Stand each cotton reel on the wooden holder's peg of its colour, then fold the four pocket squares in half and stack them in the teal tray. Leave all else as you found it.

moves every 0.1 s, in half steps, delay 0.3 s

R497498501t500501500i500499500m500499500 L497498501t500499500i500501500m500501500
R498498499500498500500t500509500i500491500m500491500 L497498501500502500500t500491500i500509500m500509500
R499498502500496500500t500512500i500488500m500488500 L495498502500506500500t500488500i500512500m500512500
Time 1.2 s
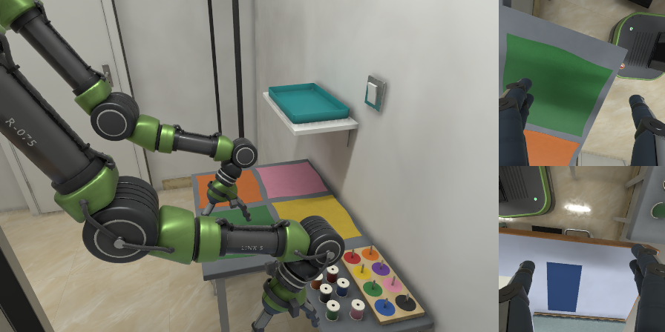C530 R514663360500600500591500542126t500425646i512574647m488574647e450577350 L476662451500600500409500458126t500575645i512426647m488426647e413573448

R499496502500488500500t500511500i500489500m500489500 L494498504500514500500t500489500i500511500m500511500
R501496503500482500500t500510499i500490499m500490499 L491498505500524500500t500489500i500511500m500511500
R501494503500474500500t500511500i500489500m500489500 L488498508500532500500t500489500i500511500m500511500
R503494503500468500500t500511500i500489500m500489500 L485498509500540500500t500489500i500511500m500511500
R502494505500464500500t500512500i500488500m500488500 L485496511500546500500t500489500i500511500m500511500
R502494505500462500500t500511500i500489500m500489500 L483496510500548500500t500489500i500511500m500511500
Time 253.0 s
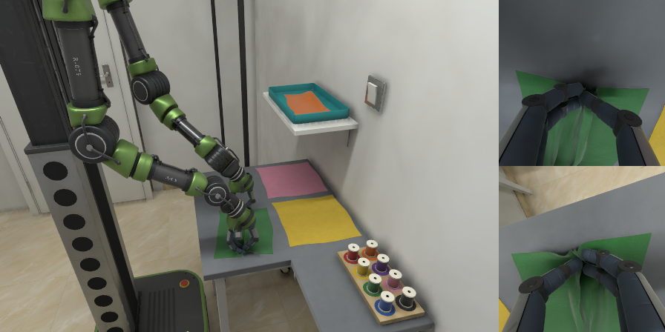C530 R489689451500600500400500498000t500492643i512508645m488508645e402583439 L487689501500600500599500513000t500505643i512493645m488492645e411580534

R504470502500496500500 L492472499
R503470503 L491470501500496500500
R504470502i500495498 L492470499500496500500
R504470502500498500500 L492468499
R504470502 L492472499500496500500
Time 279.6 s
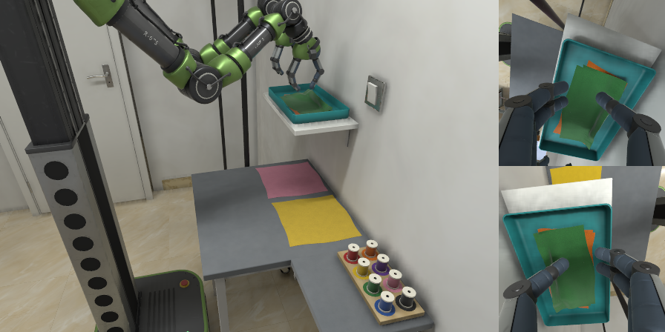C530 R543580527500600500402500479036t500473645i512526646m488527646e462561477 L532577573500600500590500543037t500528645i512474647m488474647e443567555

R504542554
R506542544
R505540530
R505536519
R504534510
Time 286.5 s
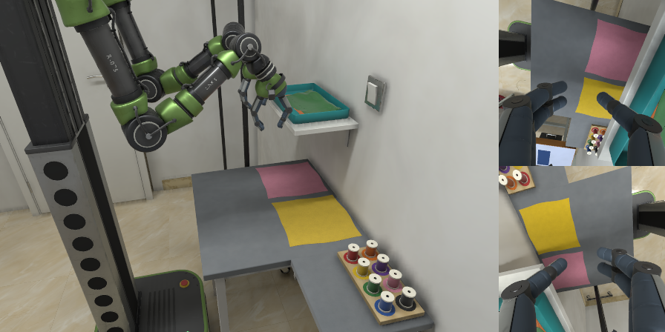C530 R513598484500600500400500493040t500471645i512528647m488528646e428583448 L503598534500600501595500532040t500529645i512472647m488472647e411581543

R510562409498510499500 L510562409500510500500
R508556419498510499500 L508556419500510500500
R505542437 L505542437
R503530458 L503528456499506497500
R499516476501502498500 L499514476
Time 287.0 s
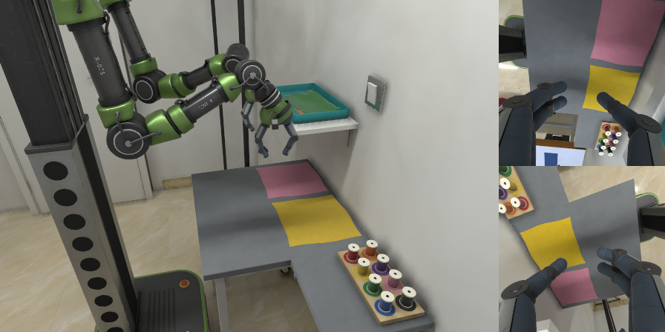C530 R516611465499600500400499501040t500471645i512528647m488528646e420584443 L505611514499600501597500525040t500529645i512472647m488472647e411581539

hold
hold
L497500501
hold
hold
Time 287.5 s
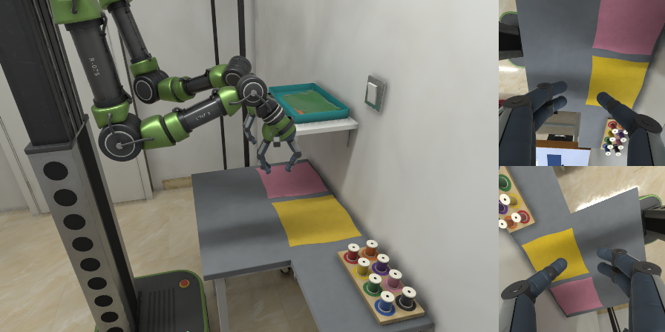C530 R517618456500600500400500505040t500471645i512528647m488528646e417584441 L506617505500600501598500521040t500529645i512472647m488472647e412580537

hold
hold
R498498504 L498498504
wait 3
L497500501
hold
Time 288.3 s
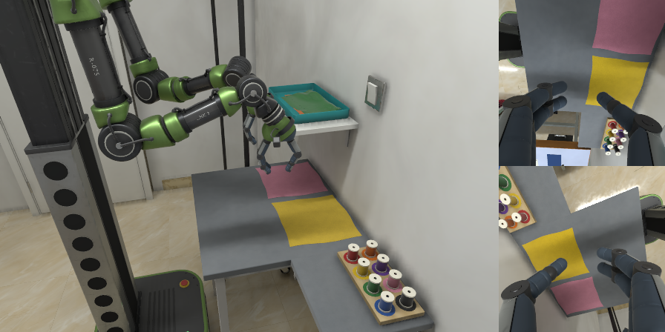C530 R517618456500600500400500505040t500471645i512528647m488528646e417584441 L506617506500600500598500521040t500529645i512472647m488472647e412580537

hold
R497500501 L497502501
R497508501e504510502 L497508501e503510499
R497522501e504524502 L497522501e503522499
R497538501e504540502 L497536501e503540499
R497550501e502550501 L497550501e503550499
R497562501e500556500 L497564501e500556500
R497566501e500558500 L497566501e500558500
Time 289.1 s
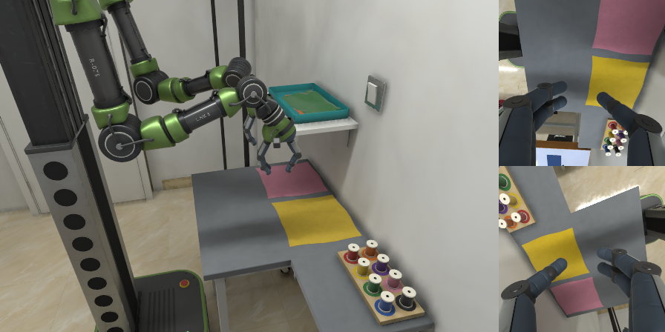C530 R517619456500600500400500505040t500471645i512528647m488528646e417585441 L506619506500600500598500521040t500529645i512472647m488472647e412582537

R497566501e500558500 L497566501e500558500
R497562501e502558501 L498560499e502558501
R497558501e502558501 L497558501e503558499
R498554499e504558502 L497556501e503558499
R498554499e504558502 L497556501e503558499
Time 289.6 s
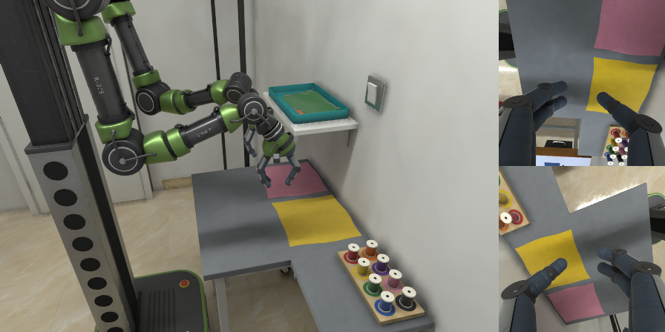C530 R517631456500600500400500505040t500471645i512528647m488528646e417596441 L506630506500600500598500521040t500529645i512472647m488472647e412592537

R498556499e504558502 L497556501e503558499
R497558501e502558501 L497556501e503558499
R497558501e502558501 L497556501e503558499
R497556501e502558501 L497556501e503558499
R497556501e502558501 L497556501e503558499
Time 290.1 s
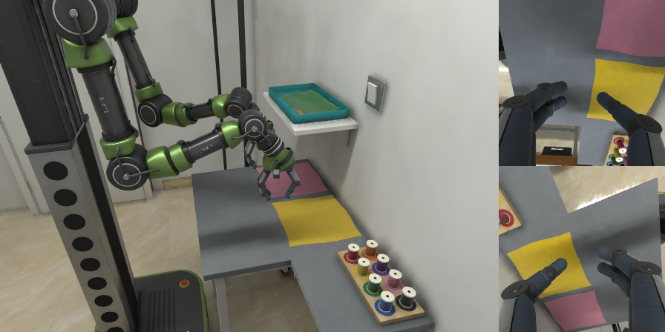C530 R517641456500600500400500505040t500471645i512528647m488528646e417607441 L506641506500600500598500521040t500529645i512472647m488472647e412603537

R497554501e504558502 L498556499e503558499
R497556501e504558502 L498556499e503558499
R497556501e504558502 L498556499e503558499
R497552501e504558502 L499554502e503558499
R497544501e506558500 L499544502e504556500
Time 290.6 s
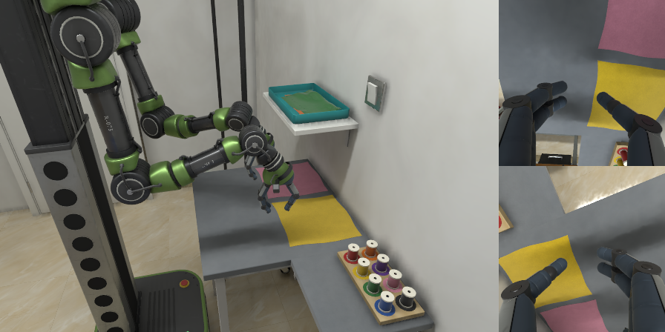C530 R517654456500600500400500505040t500471645i512528647m488528646e417618441 L506653506500600500598500521040t500529645i512472647m488472647e412615537

R497530501e506544500 L499530502e504544500
L497516501
hold
hold
hold
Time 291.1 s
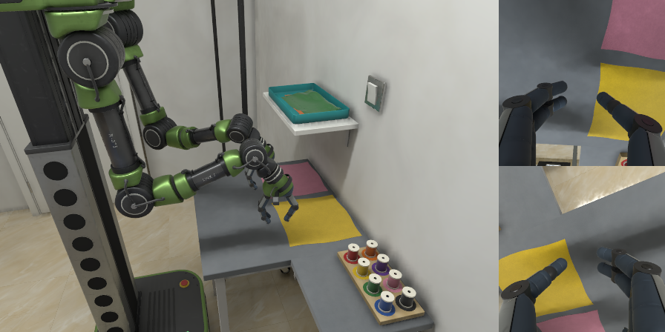C530 R517663456500600500400500505040t500471645i512528647m488528646e417629441 L506663506500600500598500521040t500529645i512472647m488472647e412626537

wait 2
R504504502 L504504502
R508508501 L509508504
R520518504 L519516506
R530526506 L529526508
R540534508 L541534511
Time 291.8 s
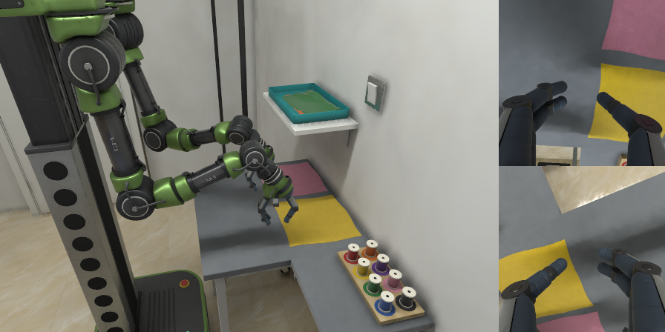C530 R517664456500600500400500505040t500471645i512528647m488528646e417631441 L506664506500600500598500521040t500529645i512472647m488472647e412627537

R548540509 L548542514
R554544510498498499500 L553544514
R556546511 L555546514
R556542511 L557542515498500499500
R556538511500498500500 L557538515
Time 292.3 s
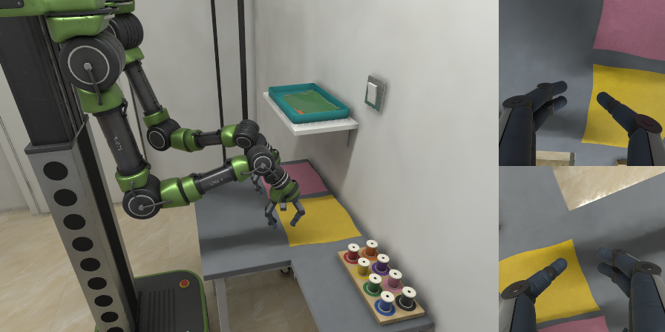C530 R522669457500600500400500505040t500471645i512528647m488528646e422630442 L511668507500600500598500521040t500529645i512472647m488472647e416626536

R556530511 L557530515
R556524511 L557524515500498500500
R555520512500498500500 L557520515
R555516512 L557516513
R555514512 L557514513
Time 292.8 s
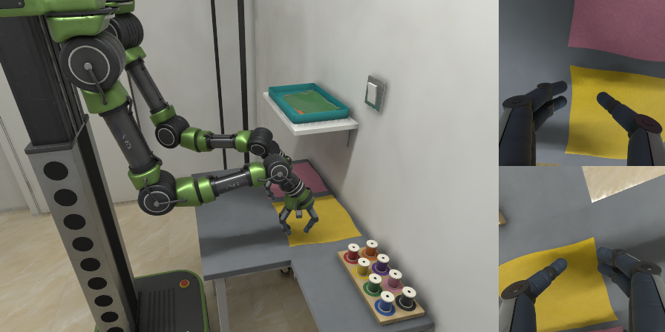C530 R535678459499600500400499503040t500471645i512528647m488528646e432629444 L524678510500600500598500521040t500529645i512472647m488472647e425622535

R555512512501498498500 L557512513
R555512512501496498500 L557512515
R555512512 L557512515
R552512511 L552512515
R546510510 L547510513
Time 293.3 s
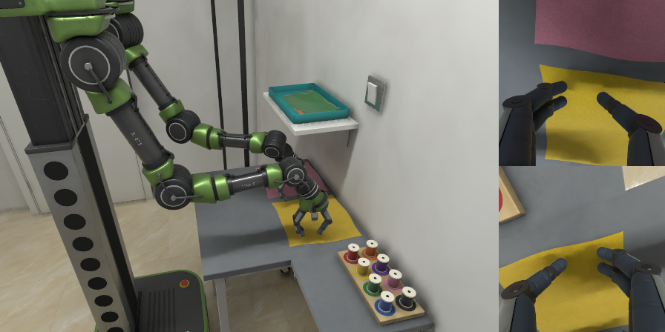C530 R545681461499600500400499502040t500471645i512528647m488528646e444625446 L534681512499600500598501522040t500529645i512472647m488472647e436617534

R536506508 L535508510
R524502506 L526504506
R511500505
hold
R499500502500498500500
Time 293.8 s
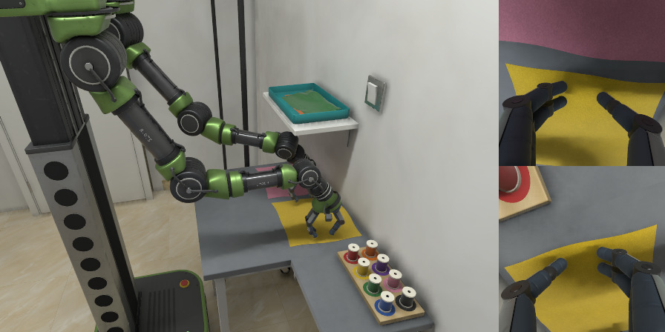C530 R556684464499600500400499501040t500471645i512528647m488528646e454621448 L546684515499600500598501522040t500529645i512472647m488472647e447609533

hold
hold
hold
R497500501i500499500 L497502501t500499500i500501500m500501500
R497504503t500503500i500497500m500498500 L497504501t500496499i500504499m500504499
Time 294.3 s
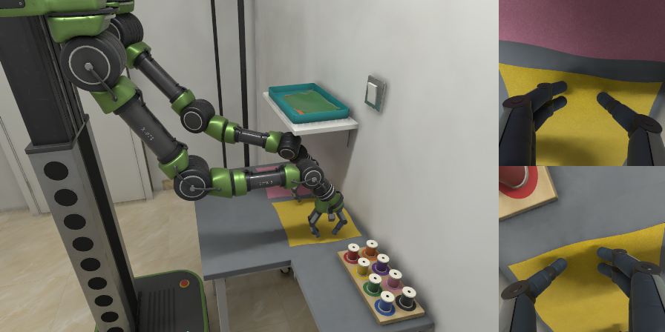C530 R558685464500600500400500500040t500471645i512528647m488528646e456620449 L548684515500600500598500522040t500529645i512472647m488472647e449607532

R496508505t500501500i500498500 L496510498t500499500i500501500m500501500
R497512507t500503499i500497499m500497499 L496512498
R497514507t500500501i500500499m500499500 L496516498m500499500
R498516506i500501500 L497516501
R497514501t500499501 L497512501
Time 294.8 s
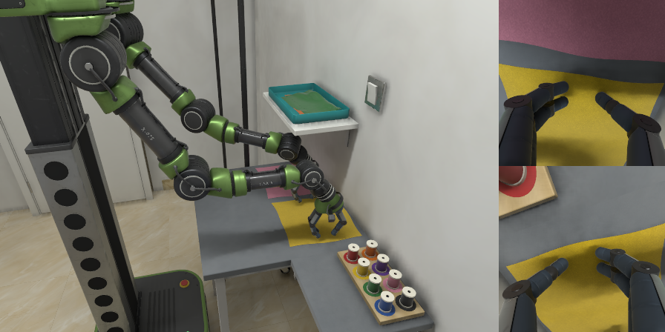C530 R558686464499600500400499500037t500473645i512526647m488527646e456620449 L548686515500600500598500522036t500527645i512474646m488474647e450606532

R497510501i500501501 L497510501
hold
R497502501498498499500
hold
hold
